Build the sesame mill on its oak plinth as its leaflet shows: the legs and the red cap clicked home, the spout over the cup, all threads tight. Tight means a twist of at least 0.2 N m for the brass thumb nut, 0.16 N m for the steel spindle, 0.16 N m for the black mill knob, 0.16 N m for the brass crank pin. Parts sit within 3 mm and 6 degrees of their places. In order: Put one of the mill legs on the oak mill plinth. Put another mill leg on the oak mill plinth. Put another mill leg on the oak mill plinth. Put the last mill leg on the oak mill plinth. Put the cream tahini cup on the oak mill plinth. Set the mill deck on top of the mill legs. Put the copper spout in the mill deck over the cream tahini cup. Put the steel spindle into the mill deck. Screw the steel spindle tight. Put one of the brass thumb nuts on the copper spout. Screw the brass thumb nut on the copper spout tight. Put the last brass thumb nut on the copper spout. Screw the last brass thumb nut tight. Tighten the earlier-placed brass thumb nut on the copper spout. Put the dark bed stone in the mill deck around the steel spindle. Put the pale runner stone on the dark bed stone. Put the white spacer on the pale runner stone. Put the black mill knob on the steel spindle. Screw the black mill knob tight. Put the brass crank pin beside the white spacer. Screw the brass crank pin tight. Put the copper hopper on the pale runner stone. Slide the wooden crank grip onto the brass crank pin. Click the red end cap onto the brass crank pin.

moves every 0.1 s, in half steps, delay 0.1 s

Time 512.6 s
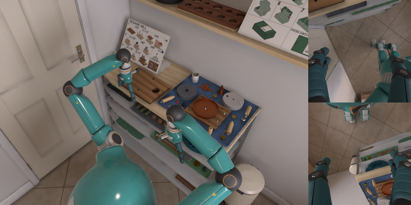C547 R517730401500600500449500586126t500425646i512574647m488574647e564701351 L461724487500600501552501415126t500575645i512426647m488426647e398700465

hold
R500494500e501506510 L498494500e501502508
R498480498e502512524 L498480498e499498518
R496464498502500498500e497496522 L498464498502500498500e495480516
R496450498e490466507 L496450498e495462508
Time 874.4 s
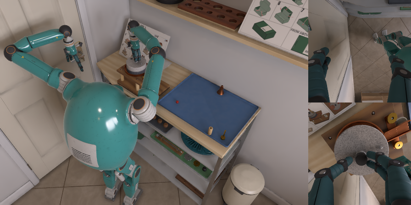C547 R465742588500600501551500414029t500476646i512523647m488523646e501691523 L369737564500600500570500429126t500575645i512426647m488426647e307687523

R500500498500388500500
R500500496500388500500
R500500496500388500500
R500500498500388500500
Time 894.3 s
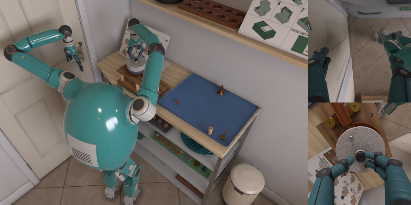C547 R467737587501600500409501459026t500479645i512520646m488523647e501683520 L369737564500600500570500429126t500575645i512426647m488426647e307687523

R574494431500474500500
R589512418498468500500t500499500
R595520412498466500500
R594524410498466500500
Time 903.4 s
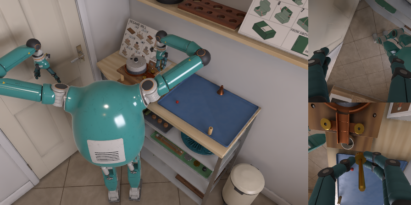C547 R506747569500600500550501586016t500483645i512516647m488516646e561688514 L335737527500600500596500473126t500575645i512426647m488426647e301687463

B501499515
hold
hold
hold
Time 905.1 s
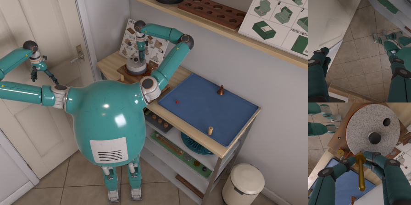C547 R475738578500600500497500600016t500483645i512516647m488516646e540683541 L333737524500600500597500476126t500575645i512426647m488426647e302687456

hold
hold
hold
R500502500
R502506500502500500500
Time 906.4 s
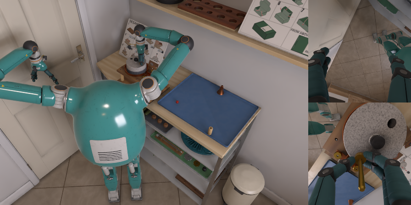C547 R475744578500600501495499600016t500483645i512516647m488515646e541685542 L333737524500600500597500476126t500575645i512426647m488426647e302687456

hold
R500502500500548500500t500521490i500482492m500484493
R498502500502596500500t500527486i500478490m500479491
R498502500502616500500t500527485m500479490e494484496
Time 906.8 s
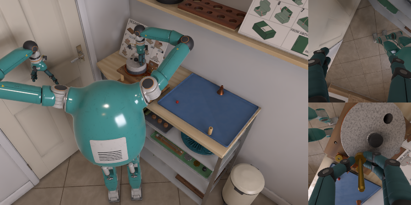C547 R475744578500600501519498598015t500483645i512516646m488515646e541685541 L333737524500600500597500476126t500575645i512426647m488426647e302687456

R498502502500618500500t500528486i500477490m500478491
R498502502500618502500
R498502502500618500500e494484496
R498502502500616500500
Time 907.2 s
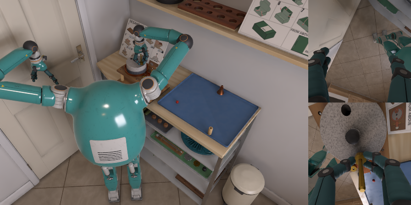C547 R475744578501600501587498550014t500483645i512516646m488514646e540682541 L333737524500600500597500476126t500575645i512426647m488426647e302687456

R498502502500616500500
R498502504500618500500e492484497
R500502504500618500500
R500502504500618500500
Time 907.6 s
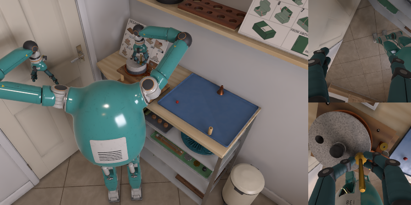C547 R475744579502600500594498466014t500484645i512516646m488514646e538679541 L333737524500600500597500476126t500575645i512426647m488426647e302687456

R500502502500618500500e496486494
R500502502500618500500
R500502502500616500500
R502502502500616500500e495482490
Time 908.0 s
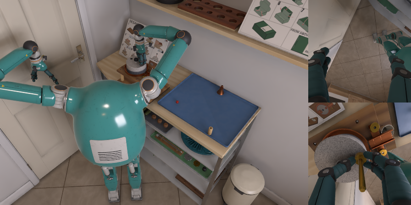C547 R475744579501600498535498406014t500484645i512516646m488514646e536676540 L333737524500600500597500476126t500575645i512426647m488426647e302687456

R502502502500618500500
R502502500500618500500
R502502500500618500500
R502502500500618500500e491478489
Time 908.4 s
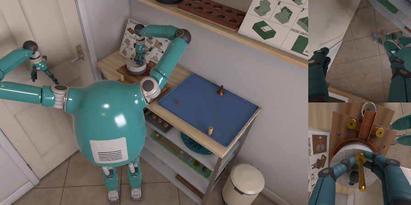C547 R475744579499600498451498413014t500484645i512516646m488514646e535672538 L333737524500600500597500476126t500575645i512426647m488426647e302687456

R500502500500616500500
R500502498500616500500
R500502498500610500500
R500502500500570500500
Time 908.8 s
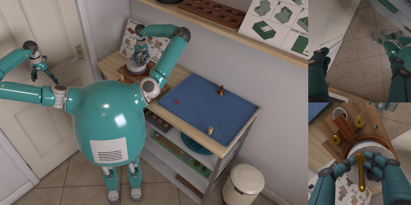C547 R476744579498600500402498480014t500484645i512516646m488514646e534668535 L333737524500600500597500476126t500575645i512426647m488426647e302687456

R500502500500526500500
hold
R498502500
R500500500500500500500
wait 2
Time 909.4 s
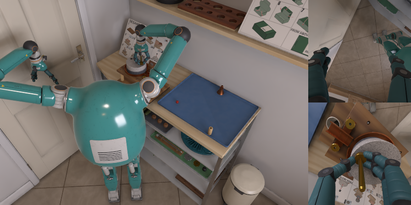C547 R476744579498600500400498501014t500484645i512516646m488514646e534667534 L333737524500600500597500476126t500575645i512426647m488426647e302687456

hold
R500500500
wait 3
Rt500526487i500477490m500480491
R500502500500496500500t500513495i500489496m500490496
R498502500500488500500t500499500i500500501m500500501
R498498500500476498500t500498500i500502500m500502500
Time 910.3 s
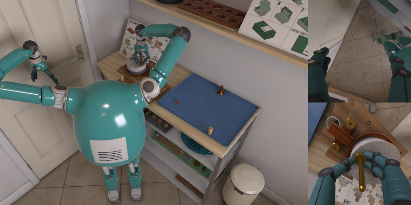C547 R476744579498600500400498499015t500483645i512516646m488514646e534667534 L333737524500600500597500476126t500575645i512426647m488426647e302687456

R500492500500462498500t500498500i500503500m500503500
R500486500500434498500t500497499i500504499m500503499
R500482502502408498500m500503499
R500488502502396498500t500498500i500503500m500504500
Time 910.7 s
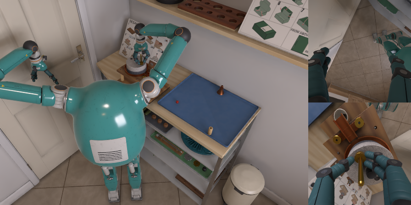C547 R475742579499600500408499461022t500479645i512520646m488517646e534668535 L333737524500600500597500476126t500575645i512426647m488426647e302687456

R500494502500392500500m500504500e504508504
R498498502500392500500
R496500502500392500500t500499500
R498500500500390500500t500499500
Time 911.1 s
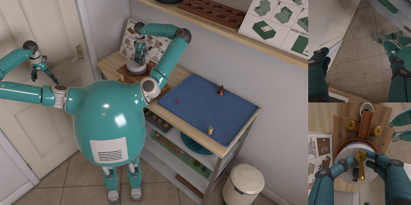C547 R475740580500600500463500407027t500478645i512522647m488521646e536671536 L333737524500600500597500476126t500575645i512426647m488426647e302687456

R498500500500390500500
R498500498500392500500e504512506
R498500498500392500500
R498500498500390500500
